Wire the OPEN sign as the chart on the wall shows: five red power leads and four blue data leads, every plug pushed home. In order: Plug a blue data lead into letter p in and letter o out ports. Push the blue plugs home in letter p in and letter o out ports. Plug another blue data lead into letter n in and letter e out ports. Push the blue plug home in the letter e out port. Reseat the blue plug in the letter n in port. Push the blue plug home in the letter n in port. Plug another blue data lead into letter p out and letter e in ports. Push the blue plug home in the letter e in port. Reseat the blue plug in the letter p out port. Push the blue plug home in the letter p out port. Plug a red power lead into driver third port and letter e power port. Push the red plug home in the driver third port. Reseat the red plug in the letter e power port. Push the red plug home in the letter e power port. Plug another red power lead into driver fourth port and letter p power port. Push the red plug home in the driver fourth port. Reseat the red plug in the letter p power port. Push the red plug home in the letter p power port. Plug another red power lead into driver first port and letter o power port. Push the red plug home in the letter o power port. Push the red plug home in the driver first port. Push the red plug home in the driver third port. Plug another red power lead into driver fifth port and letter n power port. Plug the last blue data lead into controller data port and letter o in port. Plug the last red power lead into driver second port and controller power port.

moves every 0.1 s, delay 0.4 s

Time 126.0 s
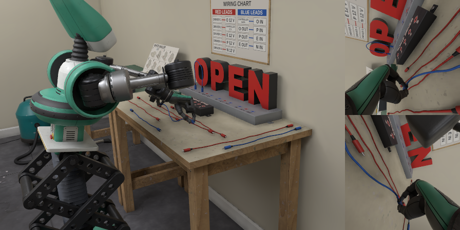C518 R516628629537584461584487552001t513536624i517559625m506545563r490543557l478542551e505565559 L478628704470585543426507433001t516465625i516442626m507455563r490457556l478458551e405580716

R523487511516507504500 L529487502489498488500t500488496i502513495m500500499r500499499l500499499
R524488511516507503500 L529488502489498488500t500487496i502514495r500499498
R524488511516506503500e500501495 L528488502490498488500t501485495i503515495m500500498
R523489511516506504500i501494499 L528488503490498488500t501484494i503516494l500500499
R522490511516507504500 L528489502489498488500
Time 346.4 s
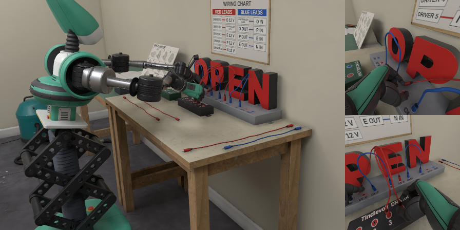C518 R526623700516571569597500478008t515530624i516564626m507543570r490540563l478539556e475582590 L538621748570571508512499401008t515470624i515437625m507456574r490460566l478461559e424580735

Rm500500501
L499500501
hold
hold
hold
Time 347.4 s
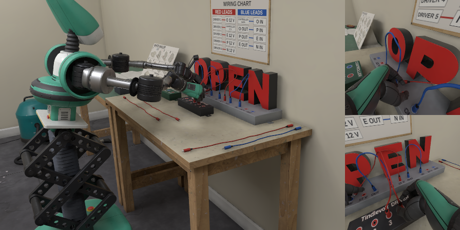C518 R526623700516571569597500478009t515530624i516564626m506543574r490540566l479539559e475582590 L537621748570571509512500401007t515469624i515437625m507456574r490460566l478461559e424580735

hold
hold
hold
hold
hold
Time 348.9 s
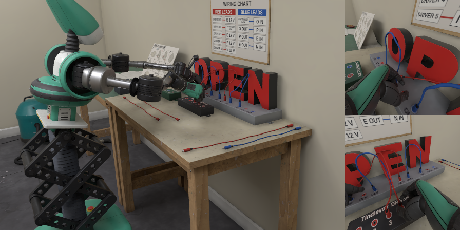C518 R526623700516571569597500478009t515530624i516564626m506543574r490540566l479539559e475582590 L537621748570571509512500401007t515469624i515437625m507456574r490460566l478461559e424580735

hold
hold
hold
hold
hold
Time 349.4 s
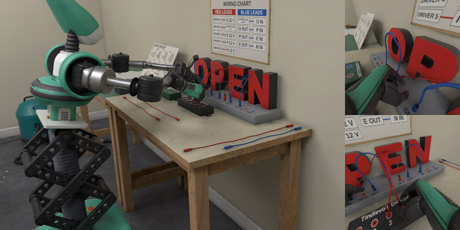C518 R526623700516571569597500478009t515530624i516564626m506543574r490540566l479539559e475582590 L537621748570571509512500401007t515469624i515437625m507456574r490460566l478461559e424580735

hold
hold
hold
hold
hold
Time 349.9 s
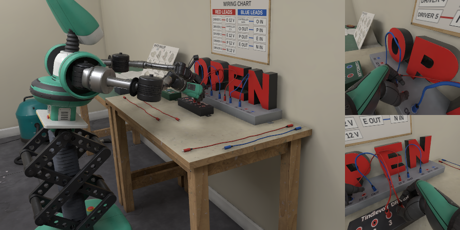C518 R526623700516571569597500478009t515530624i516564626m506543574r490540566l479539559e475582590 L537621748570571509512500401007t515469624i515437625m507456574r490460566l478461559e424580735

hold
hold
hold
hold
hold
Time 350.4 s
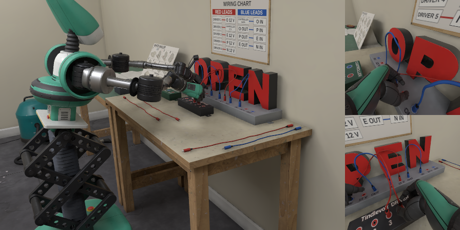C518 R526623700516571569597500478009t515530624i516564626m506543574r490540566l479539559e475582590 L537621748570571509512500401007t515469624i515437625m507456574r490460566l478461559e424580735

hold
hold
Rt500501500i500497499
R499499501500499501500t500504500i500493499
Ri500494500
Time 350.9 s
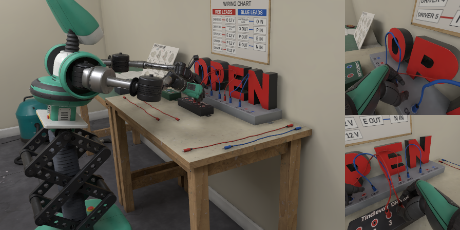C518 R526623700516571569597500478009t515530624i516564626m506543574r490540566l479539559e475582590 L537621748570571509512500401007t515469624i515437625m507456574r490460566l478461559e424580735

Rt500504500
R500500500t500504500i501496500
Ri501494500
Rt500504500
Rt500502500i500500499
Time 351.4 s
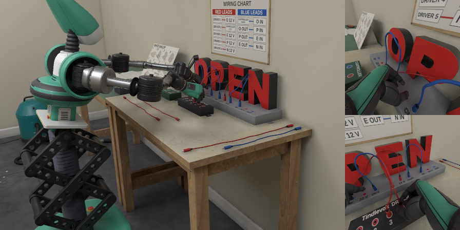C518 R525622701515571569598500478003t515533624i516558625m506543574r490540566l479539559e475582590 L537621748570571509512500401007t515469624i515437625m507456574r490460566l478461559e424580735

Rt500506498i501493497m500500499r500500499
Rt501514495i502485494m500500497r500500497l500500498
Rt501518493i503480492l501500497
Rm500500497r500500497
Ri503482493m500500497r500500497l501501497
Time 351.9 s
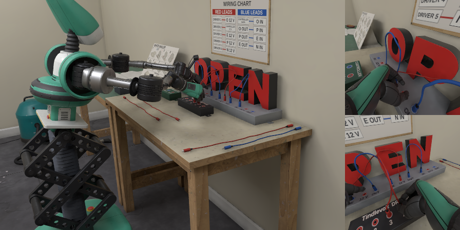C518 R526622701515571569598500478000t515536625i516555626m506543574r490540566l479539559e475582590 L537621748570571509512500401007t515469624i515437625m507456574r490460566l478461559e424580735

Rm500500497
Rm500500497r500500497l500500498
Rm500500497r500500497l500500498
hold
Rm500500497r499501498l500501498
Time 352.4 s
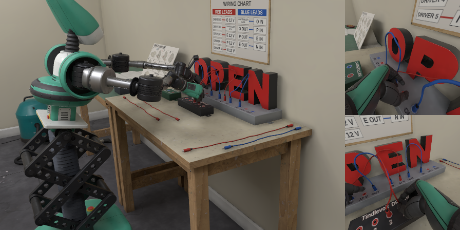C518 R525623701515571569598501478000t515538624i519553626m506543570r491540562l479539556e475582590 L537621748570571509512500401007t515469624i515437625m507456574r490460566l478461559e424580735

hold
hold
Rt502516495i503483493m500501499r500501499
Rt502509497i502491496m500500502r500500502l500500501
R499500499t501499500i499503499m500500506r500499504l500499504
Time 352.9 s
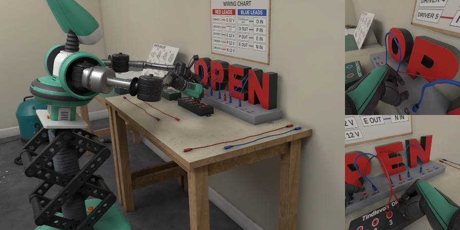C518 R525622701515571569598500478000t514537624i516553626m506543566r490540558l479540553e475582590 L537621748570571509512500401007t515469624i515437625m507456574r490460566l478461559e424580735

Rt500493500i497510499m500498508r500499508l500499507
R500500500t500493500i498511499m500500507
R500500500t500494500i498509500m500501505r500501503
Ri499504500m500501502r500500502
R500499499t500499500i499500500r500500501
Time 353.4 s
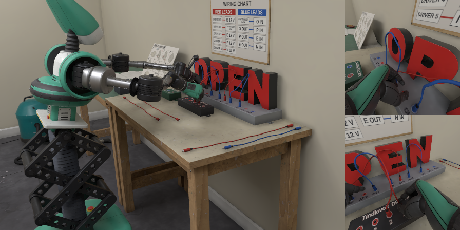C518 R525622700515571569598501478000t515537624i517554626m506543567r490540559l478540553e475582590 L537621748570571509512500401007t515469624i515437625m507456574r490460566l478461559e424580735

hold
Rt500501500
Rt500501500
hold
hold
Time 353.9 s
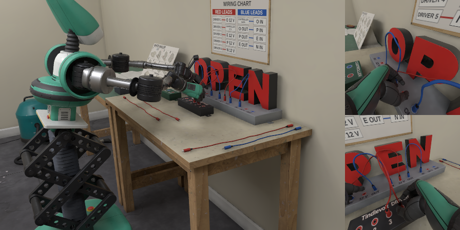C518 R525623700515571569598501478009t515530624i515564625m506544574r490540566l478540559e475582590 L537621748570571509512500401007t515469624i515437625m507456574r490460566l478461559e424580735

hold
hold
hold
hold
R499499502i500501500
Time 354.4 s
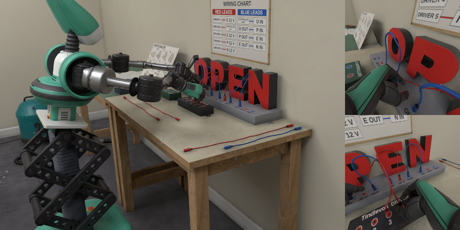C518 R525623700515571569598501478008t515530624i515564625m506544574r490540566l478540559e475582590 L537621748570571509512500401007t515469624i515437625m507456574r490460566l478461559e424580735

R499499503501501499500t500504500i500497500
R499499502
Rt500504500
Rt500504500i500497500
Ri500497500
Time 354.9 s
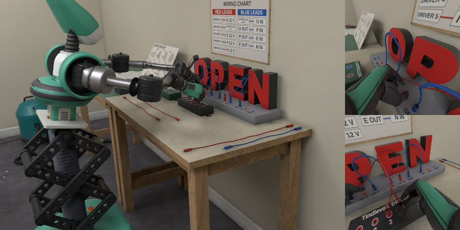C518 R525622701515571569598500478008t515531624i515564625m506544574r490540566l478540559e475582590 L537621748570571509512500401007t515469624i515437625m507456574r490460566l478461559e424580735

Rt500503500
Rt500504500i500497500
Ri500497500
Rt500502500i501497500
Rt500503499i500497499
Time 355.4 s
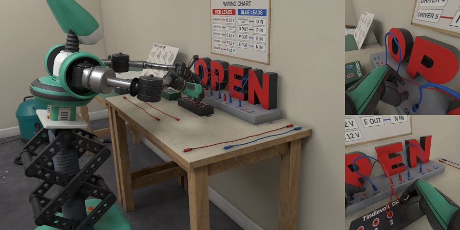C518 R525622701516570569597500478000t515536624i516559625m506544574r490540566l478540559e475583591 L537621748570571509512500401007t515469624i515437625m507456574r490460566l478461559e424580735

Rt501509497i502491497m500500498r500500498l501500498
Rt502517494i503484494m500500497r500500497
R501501500t502517493i503484493m500500497l501500497
R502502499m500500497r500500497
R502504499m500500497r500500497l500500498
R501507499i502485494m500500497l500500498
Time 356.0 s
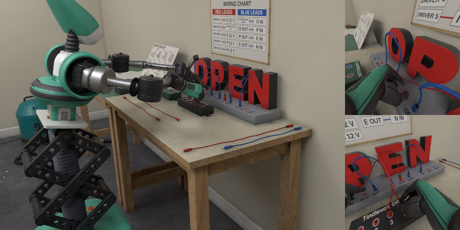C518 R525622701516570569597500478000t515539624i516556625m506544573r490540565l479540558e475583591 L537621748570571509512500401007t515469624i515437625m507456574r490460566l478461559e424580735

R501509500m500500497r500500497l500500498
R501511500499500501500
R500513500m500500497r500501497l500501498
R499513500
R499514500m500500497r500501498l500501498
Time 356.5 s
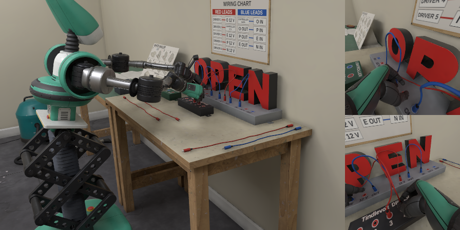C518 R526623701516570570597499478000t517540624i517556625m506544568r490540561l479540555e475583590 L537621748570571509512500401007t515469624i515437625m507456574r490460566l478461559e424580735

hold
hold
Rm500501499r499501499l500501499
R498513500
R496512499
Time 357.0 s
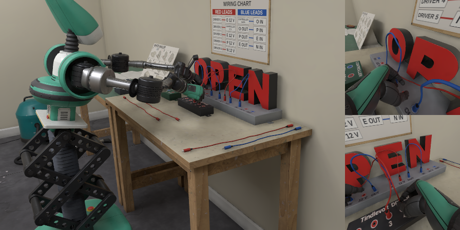C518 R526624701517569570597499478000t520541623i517557625m506544564r490541557l478541552e475584591 L537621748570571509512500401007t515469624i515437625m507456574r490460566l478461559e424580735

R494511499r500502499
R495512499
R498510500
hold
R498511500
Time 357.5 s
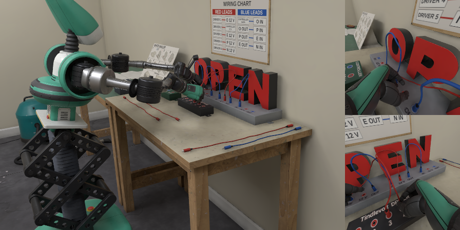C518 R526625700517570570597499478000t519541623i517557625m507545563r490542556l478542551e475584590 L537621748570571509512500401007t515469624i515437625m507456574r490460566l478461559e424580735

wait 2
R499505500t498513495i502486494m500500501r500500501l500500501 L500500500t500502500i500498500
R500500500t497503499i500494498m500498503r500500503l501498502 L500498499
R500499500t497491501i499504500m500500506r500498507l501499504 L500498500
R499499499t497488501i498508501m500499506r500497508l500498504 L499498500
R498496495t498487500i499509500r500498506l500499503 L494496499
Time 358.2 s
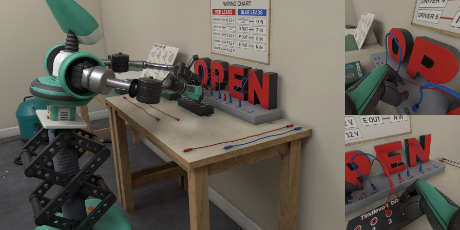C518 R525625701517570570597499478000t519541623i517557625m507545563r490543556l478542551e475584590 L537621748570571509512500401007t515469624i515437625m507456574r490460566l478461559e424580735

R497492490t499493500m500500502r500499503e498492490 L489492498
R496487484t500498500i500502500m500500502r500500502l501500502 L484487498
R496483481m500500502 L481483498e489489524
R496478480i500499500m500500502l500500502 L480478498e489485522
R496476482m500500502l500500502 L481477497
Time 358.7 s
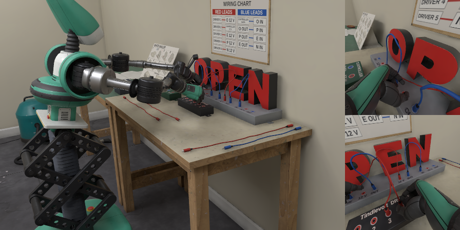C518 R525624700516571569598500478009t515530624i515564626m507544570r490540564l478540556e475584589 L536620747570571509512500401010t515471624i515435625m507456574r490460566l478461559e423580737

R497483489m500500502 L488484498
R499493495 L495492500
hold
hold
R500499500
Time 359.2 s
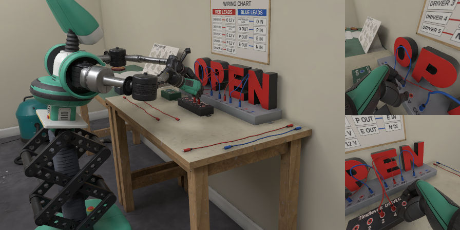C518 R523614690516570569597500478012t515528624i515566625m507543572r490540566l478540558e471578580 L526610746571570509512500401010t515471624i515435625m507456574r490460566l478461559e418574749

hold
hold
hold
L500500499503502501500
L501500498507505502500
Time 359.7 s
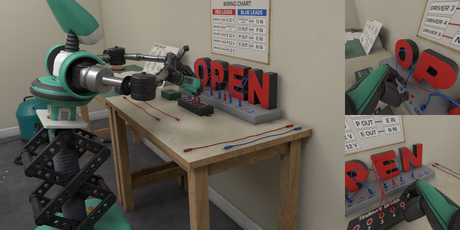C518 R523612689516570569598500478012t515528624i515566625m507543574r490540566l478540559e471577578 L525608746570571509512500401010t515471624i515435625m507456574r490460566l478461559e417573751

L502500497511508503500
L502500497513509503500
L502500497514510503500
L502500497515510504500
L503500497515510504500e499494501
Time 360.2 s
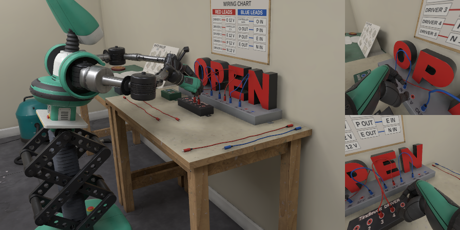C518 R523612689516570569598500478012t515528624i515566625m507543574r490540566l478540559e471577578 L526608746569571510507507401010t515471624i515435625m507456574r490460566l478461559e417573751

L503500497514510503500
L503500497514510503500
L503500497514511503500
L503501497515511503500
L503501498515510503500
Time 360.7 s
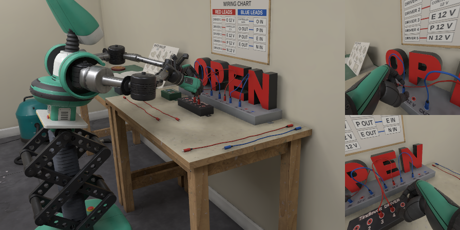C518 R523612689516571569598500478012t515528624i515566625m507543574r490540566l478540559e471578578 L527608744567572517488534407010t515471624i515435625m507456574r490460566l478461559e417571751

L504501498514510504500e500493500
L504500498514510504500
L505500498514510503500
L505501499514510503500
L505501499515510503500
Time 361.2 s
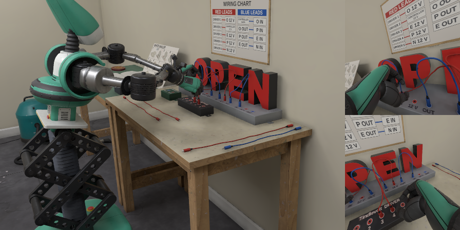C518 R523612689516570569598500478012t515528624i515566625m507543574r490540566l478540559e471578578 L529609743566571524468556424010t515471624i515435625m507456574r490460566l478461559e416570752

L506501499515510503500
L507502499514511504500e498504503
L508503500514511504500e499506503
L511506503514510503500e500508501
L514510504513510503500e502513498
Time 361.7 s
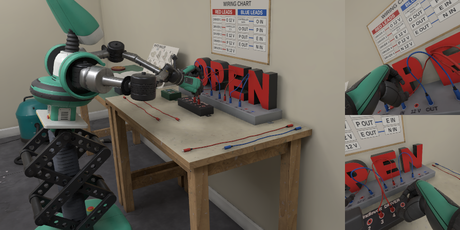C518 R523612689516570569598500478012t515528624i515566625m507543574r490540566l478540559e471578578 L532609742567567531452572450010t515471624i515435625m507456574r490460566l478461559e416567752

L516513506509507502500
L516513507505504500500
L512511505
L506506503
L502502501
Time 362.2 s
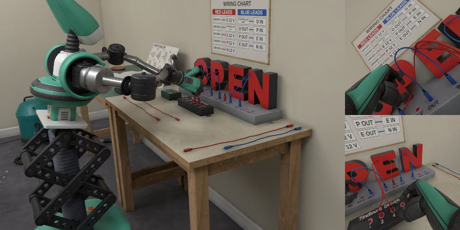C518 R523612689516570569597500478012t515528624i515566625m507543574r490540566l478540559e471578578 L539613744569563535440577479010t515471624i515435625m507456574r490460566l478461559e416571753

hold
L500499500
hold
L501501501
L506505504
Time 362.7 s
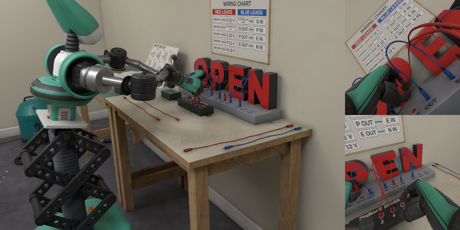C518 R523612689516570569598500478012t515528624i515566625m507543574r490540566l478540559e471577578 L543617746570562536439578483010t515471624i515435625m507456574r490460566l478461559e418576748

L511510506
L512511505
L509509504
L506505503
L503502502
hold
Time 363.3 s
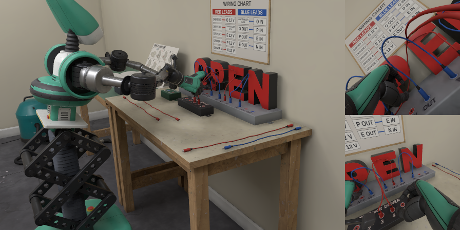C518 R523612689516571569597500478012t515528624i515566625m507543574r490540566l478540559e471577578 L546620748570562536439578482010t515471624i515435625m507456574r490460566l478461559e420579745

hold
hold
hold
L500500500t500495500i500503500
hold
L500501500
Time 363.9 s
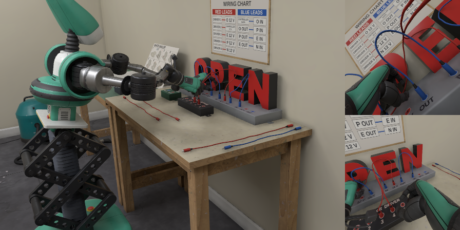C518 R523612689516570569598500478012t515528624i515566625m507543574r490540566l478540559e471577578 L549622749570562536440578482010t515471624i515435625m507456574r490460566l478461559e421583741

L500500500t500496500i500503500
Li500503500
Lt500496500i500503500
Lt500496500i500504500
Lt500496500
Lt500496500i501504500
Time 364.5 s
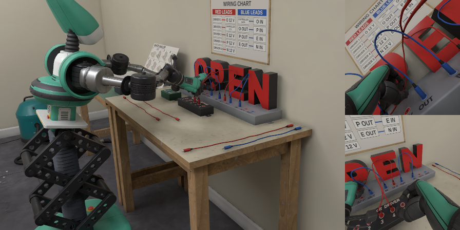C518 R523612689516570569598500478012t515528624i515566625m507543574r490540566l478540559e471577578 L549622749570562536440578482003t515466624i515439625m507456574r490460566l478461559e421583741

Lt500496500i501504500
Lt500495500i501504500
Lt500494500i500505500
Lt500493499i500506499
Lt500493499i501507498
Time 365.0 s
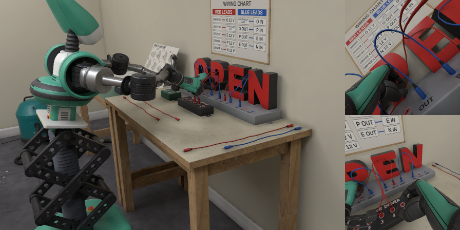C518 R523612689516570569598500478012t515528624i515566625m507543574r490540566l478540559e471577578 L549622749570562536440578482000t515461625i516443625m507456574r490460566l478461559e421583741

Li501505499
Lt501492497i502509497
Lt501487496i502516495m500500497r500500497l501499498
Lt502483494i503518493
Li503517494m500500497r500500497l501499497
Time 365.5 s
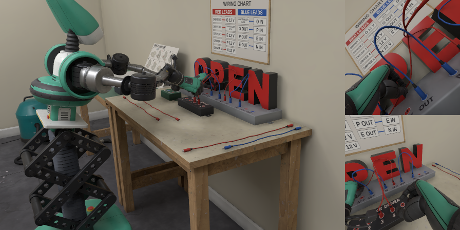C518 R523612689516570569598500478012t515528624i515566625m507543574r490540566l478540559e471577578 L549622749570562536440578482000t515459626i516444627m507456574r490460566l478461559e421583741

Lm500500497r500500497
Lm500500497l500500498
Lm500500497r500500497l500500498
Lm500500497l500500498
Lm500500497r500499497l500499498
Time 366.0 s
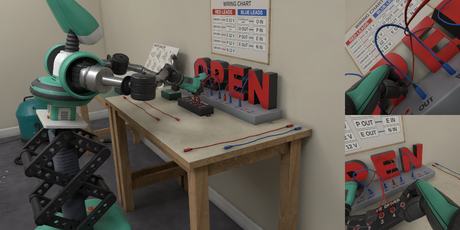C518 R523612689516570569598500478012t515528624i515566625m507543574r490540566l478540559e471577578 L549622749570562536440578482000t515459626i517446626m507456571r490460563l479460556e421583741

L499498499m500500497l500499498
L496494498499499500500m500500497r500499498l500499498
L493488496496496499500m500499498r500499498l500499498
L490482495491493497500m500499498e497486510
L489480494488490496500r500499499
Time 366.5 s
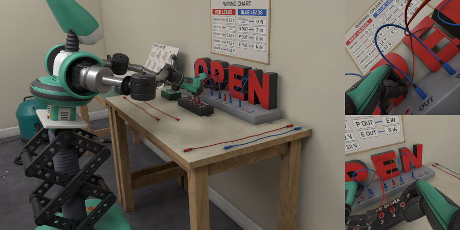C518 R523612689516570569598500478012t515528624i515566625m507543574r490540566l478540559e471577578 L549622749570562536440578482000t515459626i517446626m507456566r490459559l478459553e421583741

L490483496487489496500r500499499
L492486498487489496500
L494487500487489496500
L496488500487488496500r499499500
L496489499487488496500
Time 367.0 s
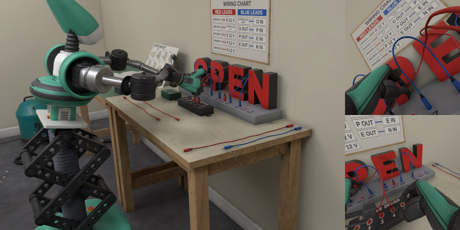C518 R523612689516570569598500478012t515528624i515566625m507543574r490540566l478540559e471577578 L544614747568564535446577465000t515459626i517446626m507455563r490458556l478458551e420578745

L496489500487489495500
L496489501487489495500e504496493
L497488501487489496500
L497487501487489496500
L497488502487489496500
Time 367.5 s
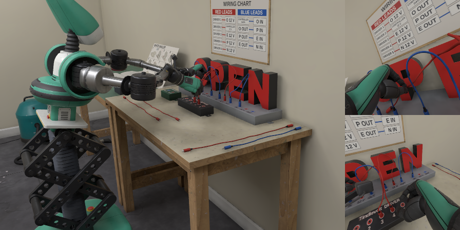C518 R523612689516570569598500478012t515528624i515566625m507543574r490540566l478540559e471577578 L541608746567567532463568436000t515459626i517446626m507455562r490457556l478458551e421577744

L497487502487488495500
L497486501487488495500
L497486502488489496500
L496485502488489496500
L496483503487489496500
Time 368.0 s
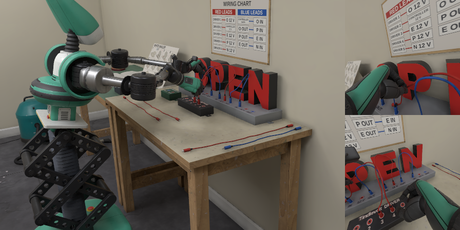C518 R523612689516570569598500478012t515528624i515566625m507543574r490540566l478540559e471577578 L540602747566570528483551416000t515460626i517446626m507455562r489457556l478458551e423575740

L496481503487489496500
L495479504487489495500
L494476504487489495500
L491471505488489496500
L486469504490491497500e496478505
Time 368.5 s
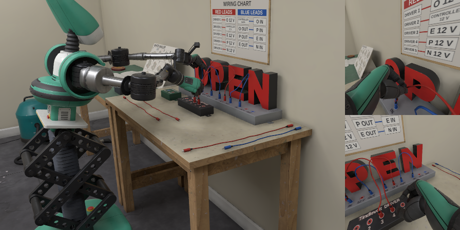C518 R523612689516570569598500478012t515528624i515566625m507543574r490540566l478540559e471577578 L538594748566571525506529404000t515460626i517446626m507455562r489457556l478458551e425573734

L477472502492494498500e490479524
L469480499494496499500e486488535
L464490495496497499500e484497537
L465498493498498500500e485502532
L471502493499498500500e488503523
